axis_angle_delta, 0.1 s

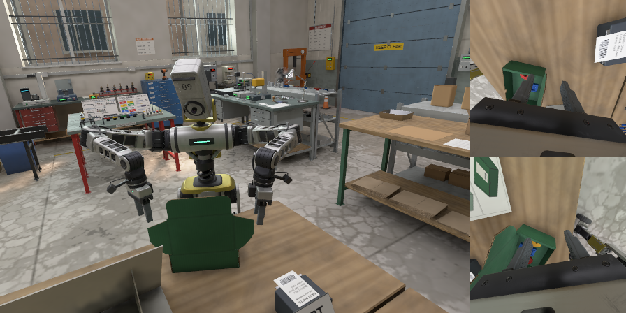R 463 -204 1015, 3 5 -100, -78 -62 -6, 63. L 555 199 1033, -2 -14 -99, 100 -1 -2, 52. Base. Camera 1354 93 1541, -94 4 -34, 6 100 -5

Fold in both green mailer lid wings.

right position: 0.9 -2.7 1.2; rotation: 0.10 0.18 -0.98 12.8; gripper: 5.9
left position: 0.0 0.0 0.0; rotation: -0.40 -0.75 0.53 0.6; gripper: 4.9
base: 0.0 0.0 0.0
